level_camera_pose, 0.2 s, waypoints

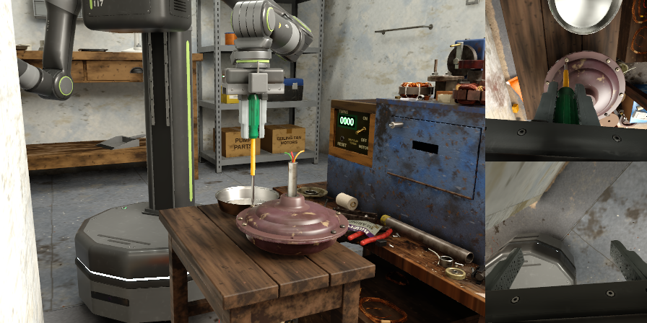R -678 154 1128, 0 100 0, -93 0 37, 110. L 20 119 842, 0 100 0, 97 0 26, 20. Camera 778, 0 21 98, 100 0 0
R330538532500600500407500537110 L505530460500600500597500526020

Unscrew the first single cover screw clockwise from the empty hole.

L505530460500600500597500475000
